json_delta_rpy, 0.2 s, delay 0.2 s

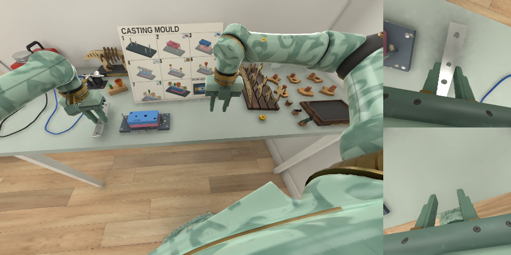R 462 -272 85, 0 0 -100, -47 -88 0, 36. L 644 155 40, 0 0 -100, 28 96 1, 25. Base. Camera 193 -32 430, 53 -26 -81, -43 -90 0

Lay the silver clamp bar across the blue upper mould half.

{"left": {"position": {"x": -10.7, "y": -26.4, "z": 17.8}, "rotation": {"roll": -0.1, "pitch": -0.1, "yaw": -18.3}, "grip": 0.00}}
